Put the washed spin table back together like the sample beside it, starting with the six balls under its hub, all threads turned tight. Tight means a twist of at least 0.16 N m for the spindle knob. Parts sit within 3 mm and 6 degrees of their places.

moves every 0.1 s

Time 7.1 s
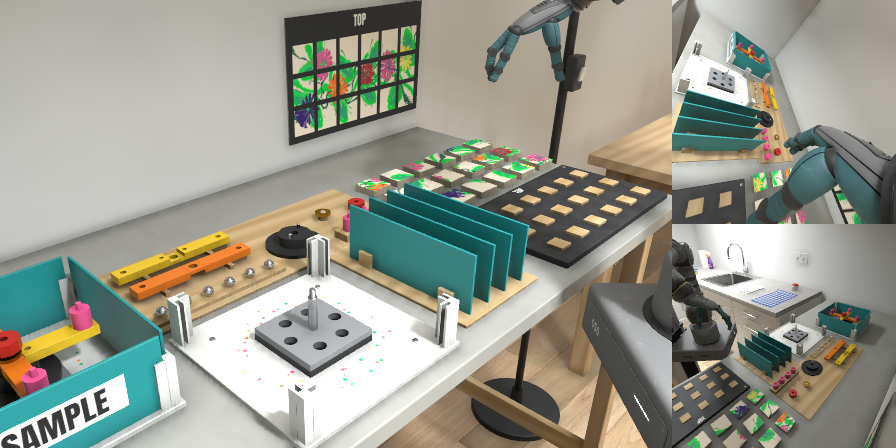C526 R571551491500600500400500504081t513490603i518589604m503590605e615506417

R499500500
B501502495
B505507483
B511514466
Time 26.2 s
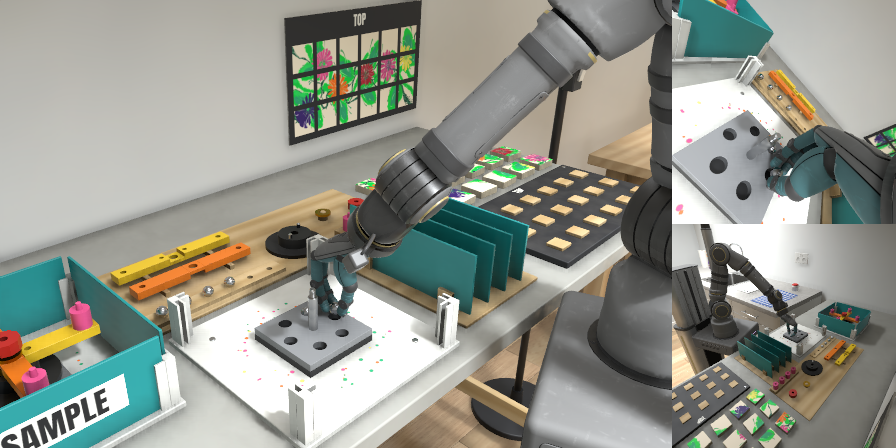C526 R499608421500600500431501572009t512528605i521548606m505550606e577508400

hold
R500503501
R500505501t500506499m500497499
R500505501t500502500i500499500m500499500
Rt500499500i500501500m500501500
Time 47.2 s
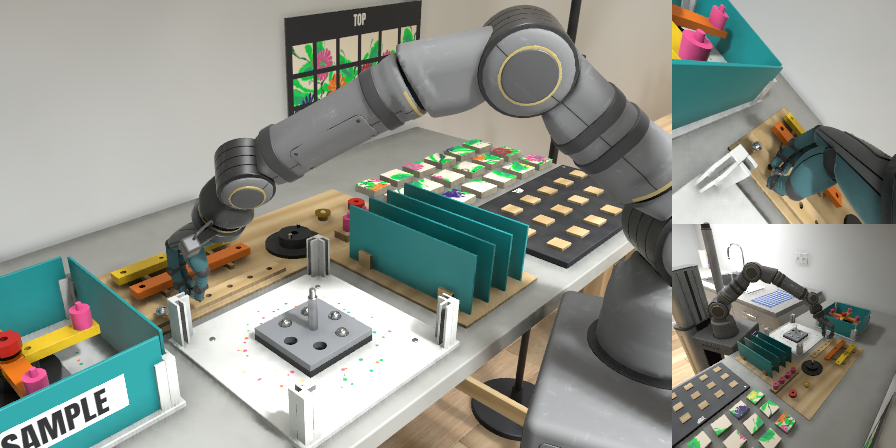C526 R453607429500600500425499566009t512528605i520548605m505551605e544528403

R541484474
R544488472
R545490471t500507498i500497499
R545491471t500508498i500496499
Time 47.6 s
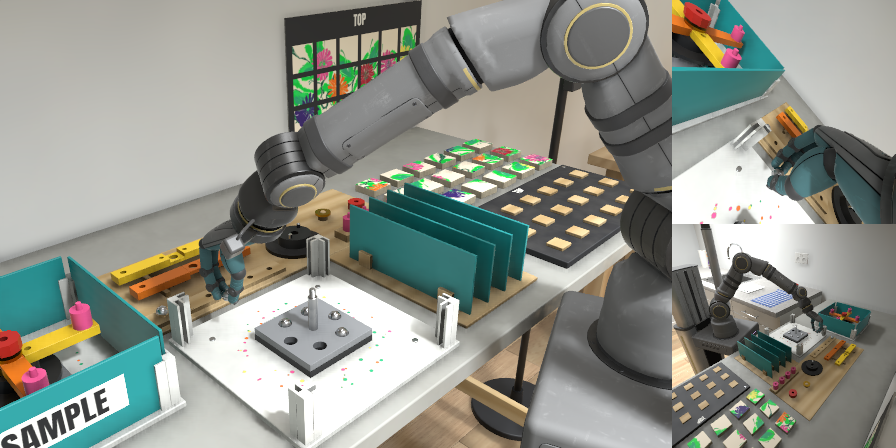C526 R466603420499600500425499566009t512528605i520549605m505552605e555519398

R545492472499500499500
R545497472
R544503472t501507498
R537511476
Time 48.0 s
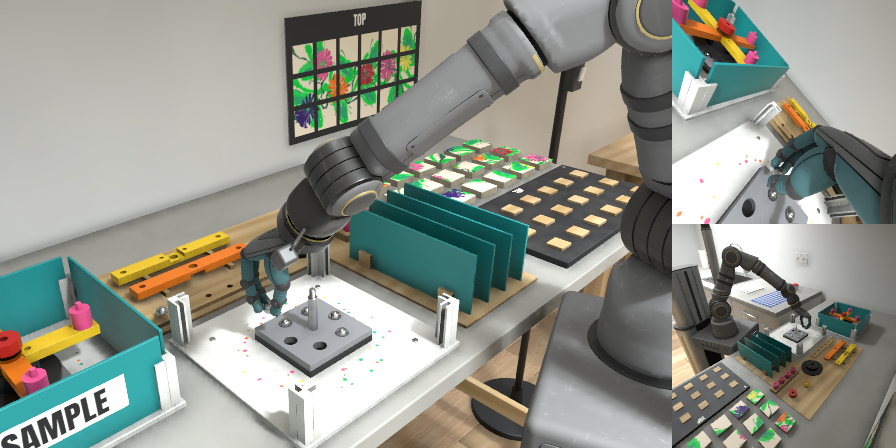C526 R480602411500600500425500566009t512529605i521548605m505552605e566512396

R526517483
R514518491
R506513496
hold
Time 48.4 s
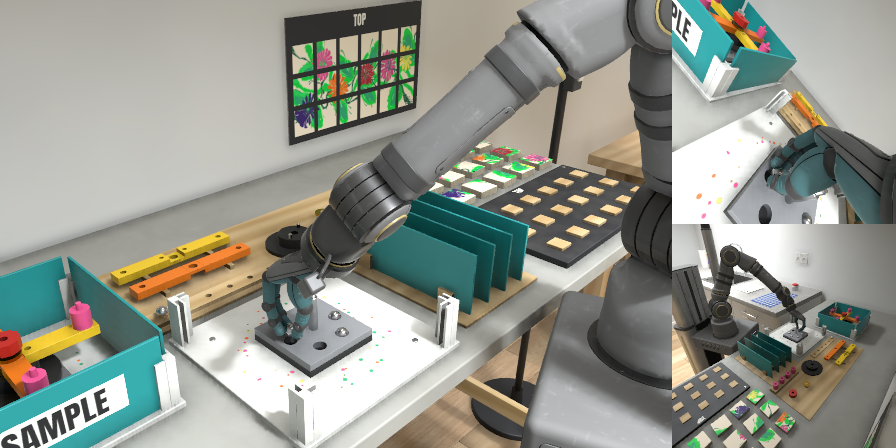C526 R485607407500600500425500566009t513529605i521549605m505552605e568512394

hold
R500500501
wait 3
R500503501
R500506501t500505499i499498500
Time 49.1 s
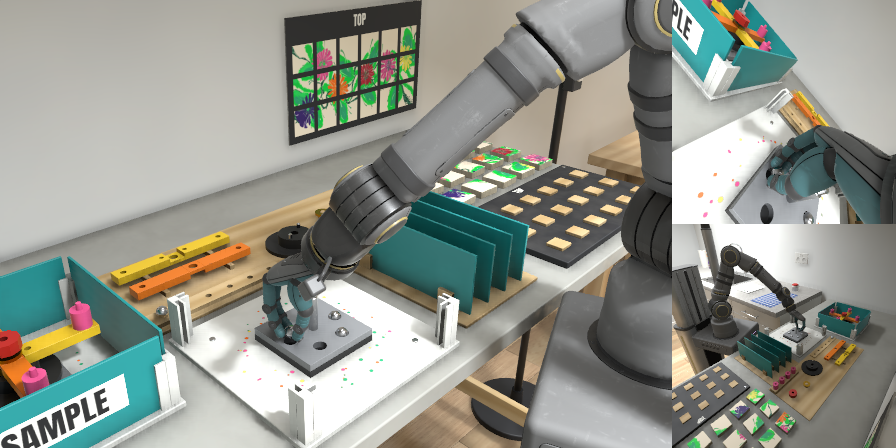C526 R485608407500600500425500566009t513529605i521549605m505552605e568512394

Rt500502500i500499500m500499500
R500502501t500499500i500501500m500501500
Rt500499500m500502500
Rt500498500i500502500m500502500
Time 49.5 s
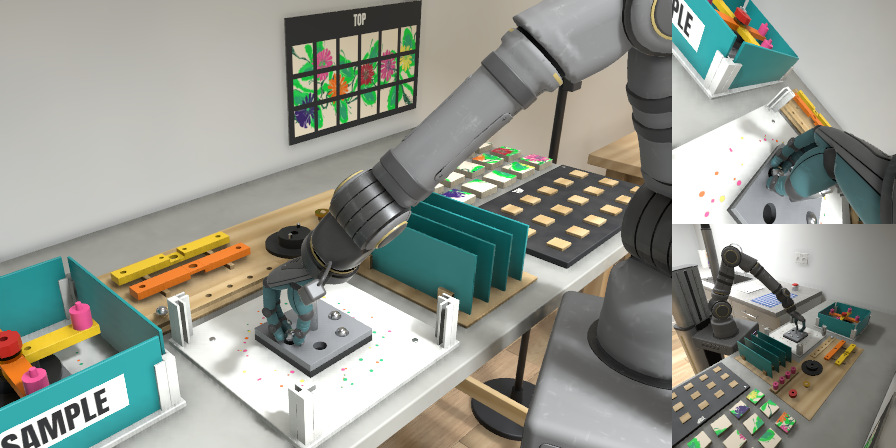C526 R485609407500600500425500566012t512527605i521550606m505553606e567512394

Rt500498500i500503500m500503500
Rt500494500i500507500m500505500
R500500501m500503500
hold
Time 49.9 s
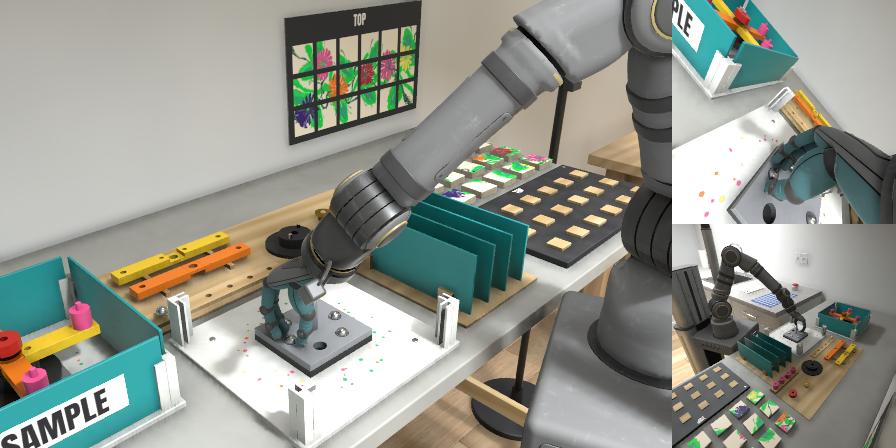C526 R485609407500600500425500566021t512523605i521555606m505557606e567512394

Rt500499500i499502500
hold
R499494501t501499500i499502500m500501500
R498484502500499500500
R487473506500496500500
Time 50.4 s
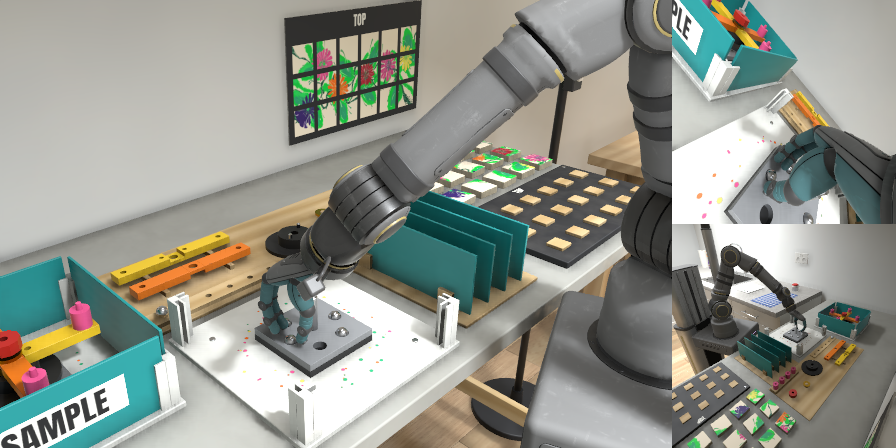C526 R485608408500600500425500566025t513521605i520558606m505558606e568512394

R471465513500492500500
R453466521500488500500
R439473527500484500500
R430482530500482501500
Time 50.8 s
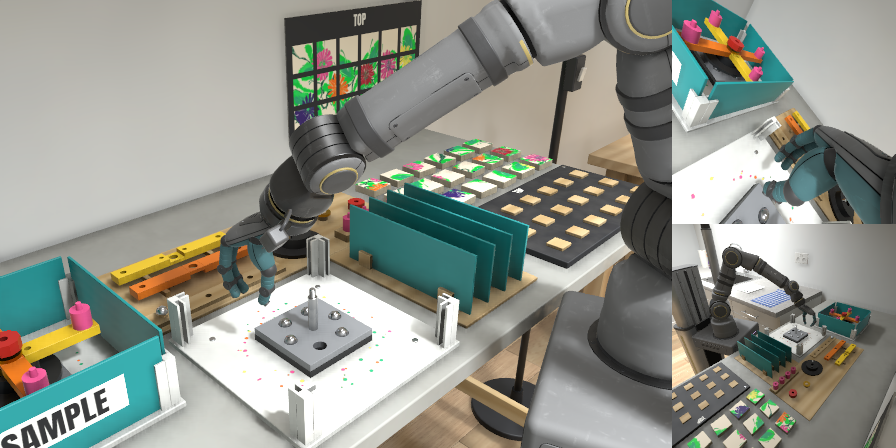C526 R471597413501600500417501555026t513520605i520559606m505558606e565513398

R426489532500480501500
R428499532500480501500
R432509531500481501500
R446519525500485501500
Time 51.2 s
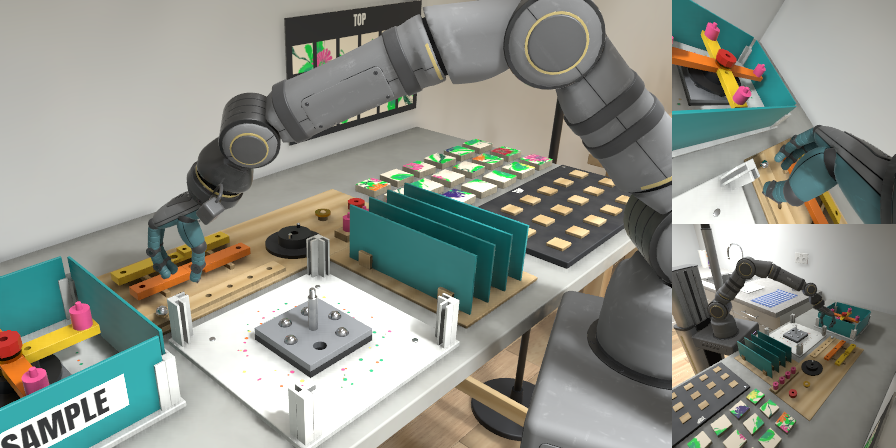C526 R449596423501600500407501537026t513520605i520559606m505558606e550523406

R464525517
R481522509500495501500
R493515504
hold
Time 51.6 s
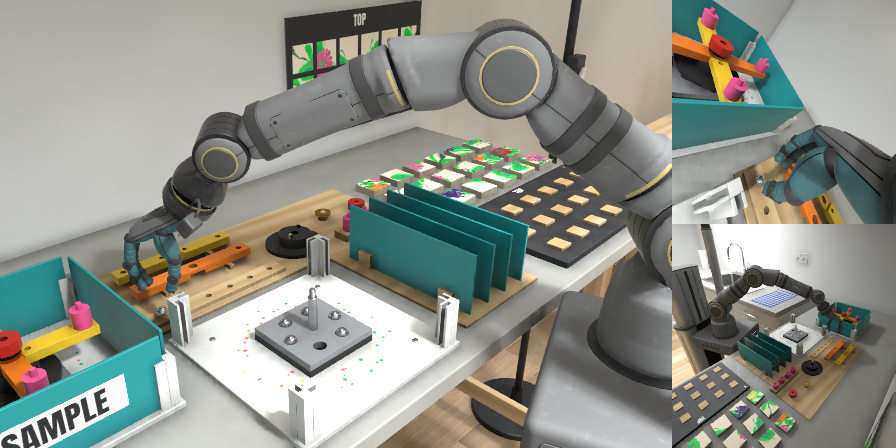C526 R442603426500600500405500531026t513520605i520559606m505558606e542532411

hold
hold
hold
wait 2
R500509500
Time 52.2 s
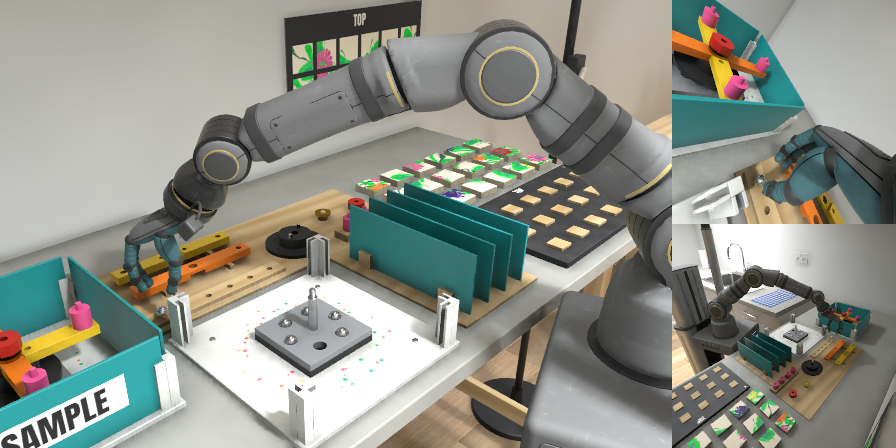C526 R442603426500600500405500531026t513520605i520559606m505558606e542532412

R500519500
R500526500
R500526499t500505500i500496500m500496500
R500519499t500507500i500494500m500494500
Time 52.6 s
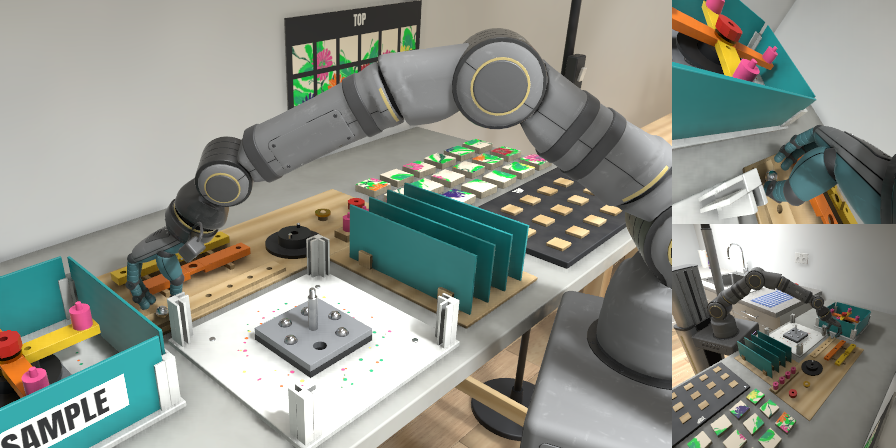C526 R442611426500600500405500531022t513522605i520557606m505557606e540534411

R500511500
Rt500506500i500494500m500494500
Rt500506500i500494500m500494500
R501500501t500501500i500494500m500498500
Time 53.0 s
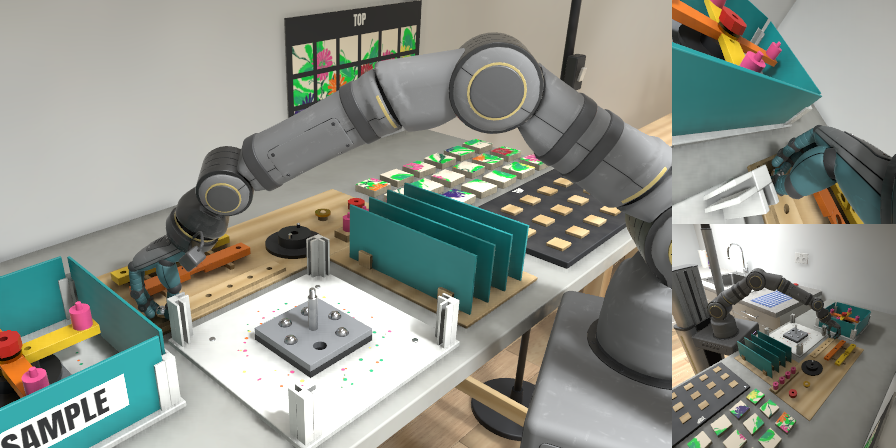C526 R441613426500600500405500531011t513527606i520550606m505552606e539535411

Ri500494500
Ri500494500m500500499
Rt500506498i500498499m500496498
Rt500510497i499497498m500494498
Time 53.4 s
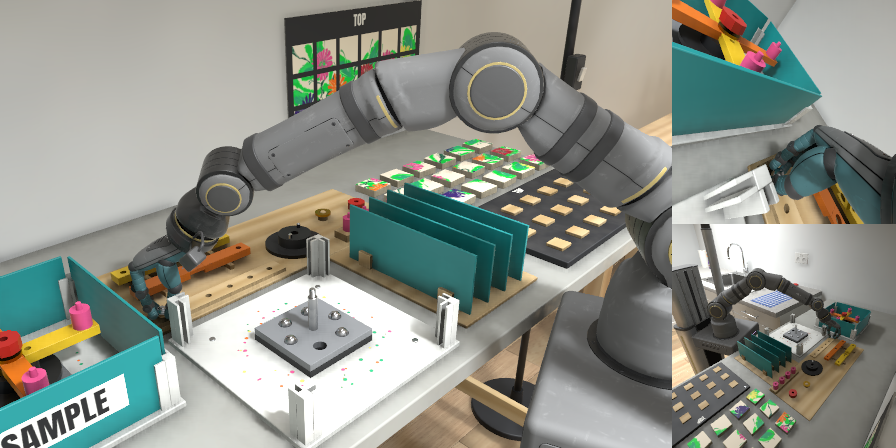C526 R442613426500600500405500531009t513528605i520546606m505552606e539535411

Rt501514496i499496497m500492497
Rt500511497i499497498m500493498
hold
hold
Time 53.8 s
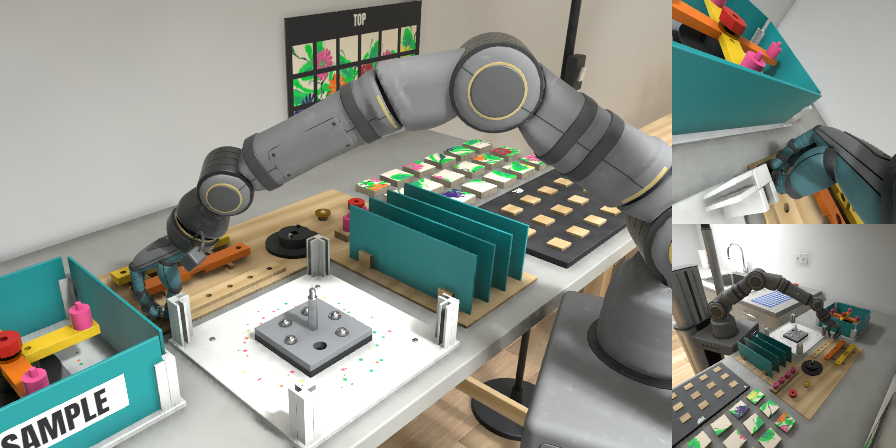C526 R442613426500600500405500531008t513529605i520547605m506551606e539535411

R501490500t500509498m499494498
R502479500t500508498
R506466498i500498500
R511459496
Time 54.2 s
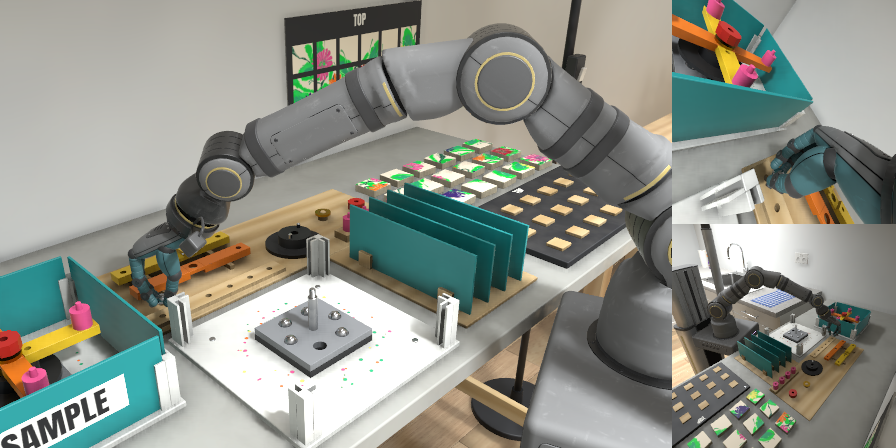C526 R442608426500600500405500531008t513529605i520547605m505552606e541533411

R520460492t500507498
R529464489i499498499
R537474486
R543483484
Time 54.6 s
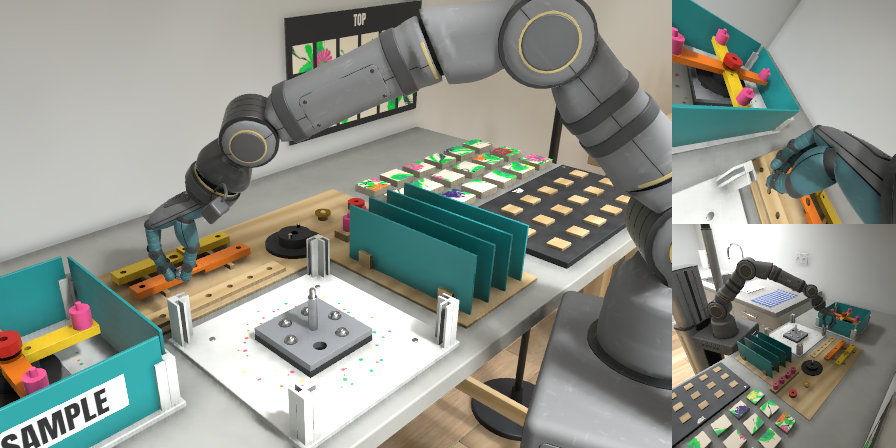C526 R451596422500600500405499531008t513529605i520547605m505551606e549523409

R546492483
R547499482t500509497
R547504482i500497499
R546508482
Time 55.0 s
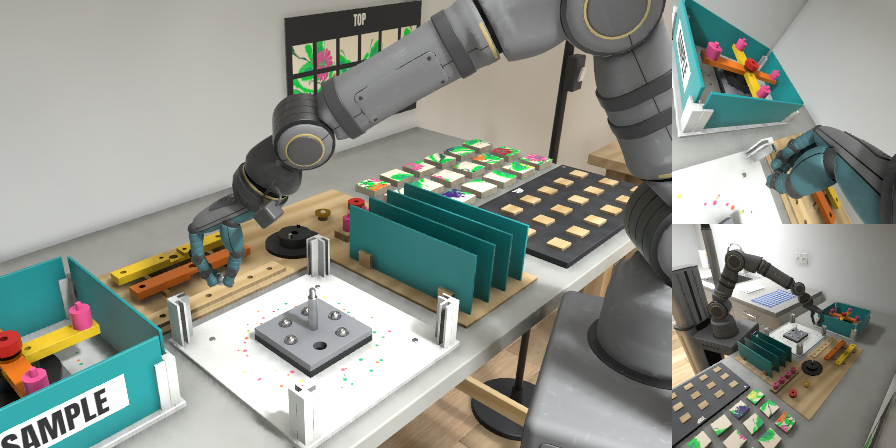C526 R464595417499600500405499531008t514529605i520547605m505552606e561515405

R546510482
R546510483
R546511483t499506499i499499500m500495498
R546512482
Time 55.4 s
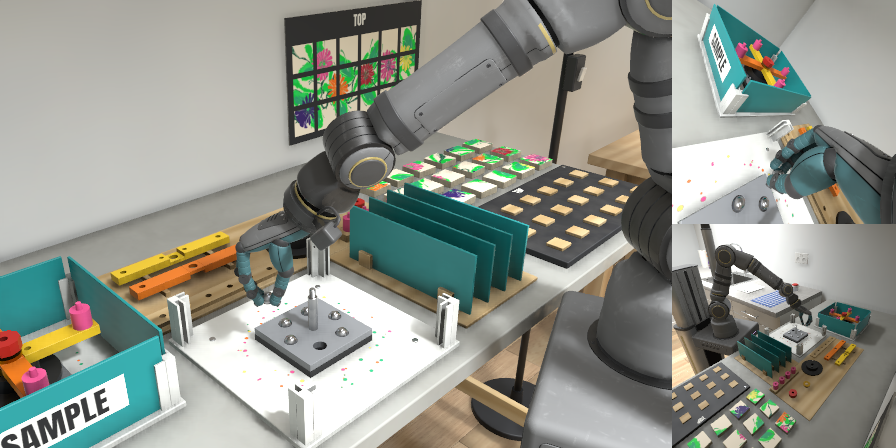C526 R480599410499600500405499531008t513529605i520546605m505552606e571510402

R544516483t499507498m500494497
R541519484
R531522488t500507498
R521522492m500495498
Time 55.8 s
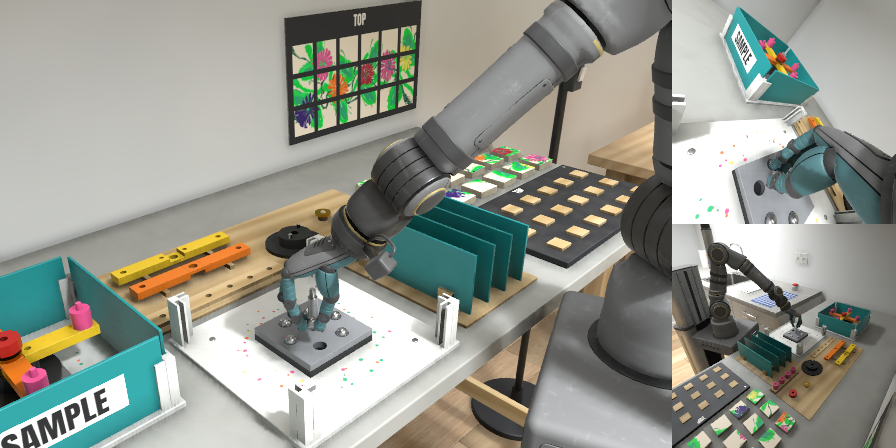C526 R492604405499600500405499531008t513529605i520547605m505551606e579508401

R510516496
R504510498
hold
hold
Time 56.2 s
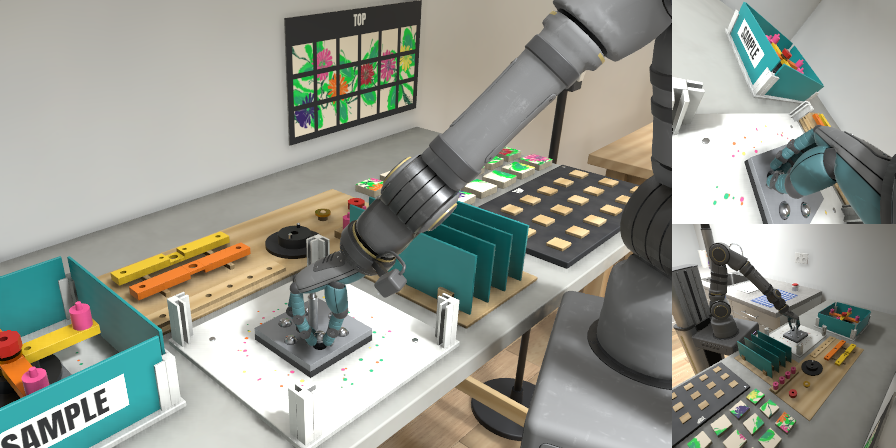C526 R494608404500600500405500531008t513529605i520547605m505552606e578508400

R500500501
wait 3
R500503501
R500505501t500505498m500496498
R500505501t500502500i500499500m500498500
